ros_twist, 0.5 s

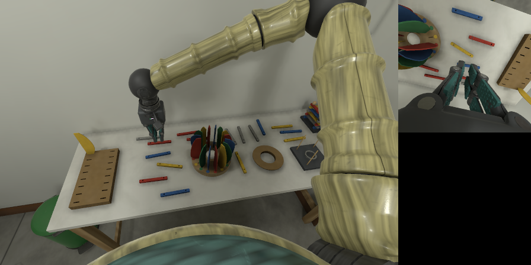R 627 7 217, 8 -1 -100, 12 99 0, 12. Base. Camera 127 -21 730, 66 -18 -73, -26 -97 0

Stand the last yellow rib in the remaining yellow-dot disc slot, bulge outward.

twist: {linear: {x: 0.139, y: 0.296, z: -0.001}, angular: {x: 0.03, y: 0.02, z: 1.45}}
gripper: {position: 0.012}
cmd_vel: {linear: {x: 0.000, y: 0.000}, angular: {z: 0.000}}
